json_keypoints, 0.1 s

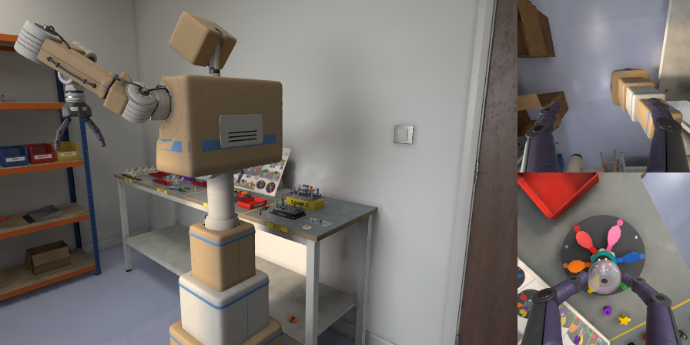R 467 -465 104, 0 0 -100, 64 77 0, 46, tips 0 -31 146, 0 32 147. L 335 351 381, 0 0 -100, 0 -100 0, 126, tips 0 75 146, 0 -74 147. Base. Camera -924 749 501, 69 -70 -19, -72 -70 -1
{"right": {"points": [466.8, -464.8, 223.8, 445.4, -490.1, 103.9, 487.8, -439.2, 103.8], "thumb": [0.0, -30.9, 145.9], "index": [0.0, 32.0, 146.7]}, "left": {"points": [335.1, 350.6, 500.8, 334.8, 277.6, 380.7, 334.9, 423.7, 380.8], "thumb": [0.0, 74.6, 146.0], "index": [0.0, -74.0, 146.6]}, "base": [0.0, 0.0, 0.000]}

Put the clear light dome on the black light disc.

{"right": {"points": [466.4, -465.8, 222.1, 449.7, -485.4, 102.1, 482.6, -446.0, 102.1], "thumb": [0.0, -23.6, 144.3], "index": [0.0, 21.1, 144.7]}, "left": {"points": [335.2, 350.4, 500.7, 334.9, 277.6, 380.6, 335.0, 423.7, 380.9]}, "base": [-0.1, 0.0, 0.000]}
